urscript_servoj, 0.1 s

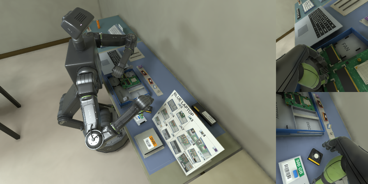R joints 2 70 5 121 96 -76 -33, 356 -304 900, 0 -1 -100, 46 89 -1, 96, tips 15 -12 123, 21 106 124, 4 106 125, -13 107 122, -28 104 102. L joints 87 -3 -105 117 -77 110 51, 235 42 849, 13 6 -99, 26 -97 -2, 16, tips 14 -31 124, 23 -62 125, 6 -62 125, -10 -43 56, -22 -42 51. Torso joints 367. Base. Camera 225 -848 1737, 10 63 -77, 98 -19 -2
servoj([0.0368, 1.2218, 0.0906, 2.1193, 1.6714, -1.3216, -0.5834]) # right
rq_move(0) # right
set_thumb([0.015, -0.012, 0.123]) # right
set_index([0.021, 0.106, 0.124]) # right
set_middle([0.004, 0.106, 0.125]) # right
set_ring([-0.013, 0.107, 0.122]) # right
set_little([-0.028, 0.104, 0.102]) # right
servoj([1.5124, -0.0572, -1.8388, 2.0414, -1.3426, 1.9115, 0.8913]) # left
rq_move(212) # left
set_thumb([0.014, -0.031, 0.124]) # left
set_index([0.023, -0.062, 0.125]) # left
set_middle([0.006, -0.062, 0.125]) # left
set_ring([-0.010, -0.043, 0.056]) # left
set_little([-0.022, -0.042, 0.051]) # left
set_torso([0.367])
set_base([0.000, 0.000, 0.0000])

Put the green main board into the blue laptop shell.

servoj([0.0369, 1.2209, 0.0888, 2.1186, 1.6721, -1.3224, -0.5830]) # right
servoj([1.4764, -0.0478, -1.8284, 2.0406, -1.3688, 1.9396, 0.8977]) # left
rq_move(251) # left
set_thumb([0.016, -0.056, 0.114]) # left
set_index([0.021, -0.050, 0.121]) # left
set_middle([0.006, -0.051, 0.120]) # left
set_little([-0.021, -0.042, 0.051]) # left
set_base([0.000, 0.000, 0.0002])
